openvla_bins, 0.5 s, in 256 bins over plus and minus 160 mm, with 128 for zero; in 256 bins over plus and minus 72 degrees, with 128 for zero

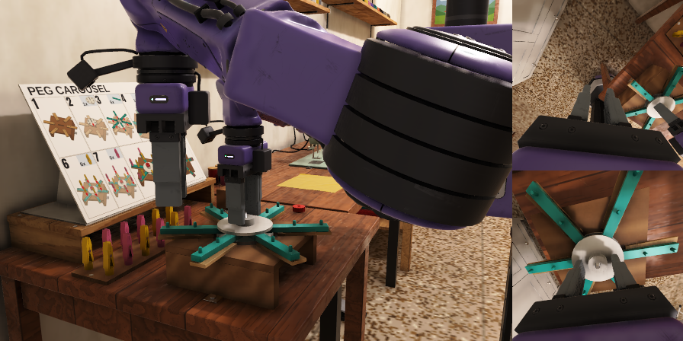R -20 74 776, 1 98 20, 46 -19 87, 50. L -98 24 511, 0 98 21, -2 -21 98, 28. Base. Camera 346, -1 -98 -21

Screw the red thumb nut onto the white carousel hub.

146 93 176 128 127 128 124 128 128 128 128 128 128 75 128 128 128
